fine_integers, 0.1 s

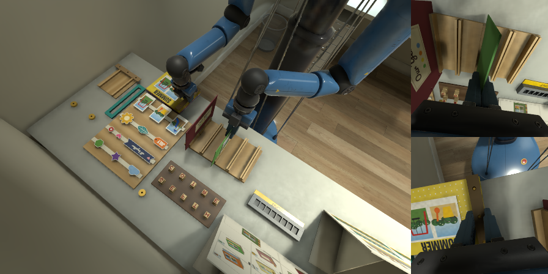R 356 -208 43, -25 -3 -97, -11 99 0, 21. L 401 56 125, 26 6 -96, -18 98 1, 6. Base. Camera 759 201 788, -38 -26 -89, -69 72 8
35579,-20801,4277,1539,-28835,181,2072,40121,5640,12545,-2581,28572,510,576,0,0,0

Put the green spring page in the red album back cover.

35670,-20863,3950,1535,-28837,185,0,40114,5650,12553,-2585,28568,527,0,7,4,2
